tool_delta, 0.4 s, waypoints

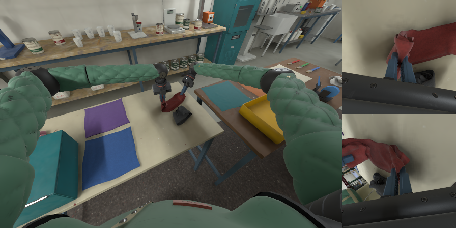R 86 583 727, -45 72 -54, 46 70 55, 5. L -55 547 617, 3 100 1, 96 -3 29, 8. Base. Head -5 48. Camera 620, 0 75 66, 100 0 0

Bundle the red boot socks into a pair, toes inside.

R500500500507500500495 L504534502516499469499 B500500500
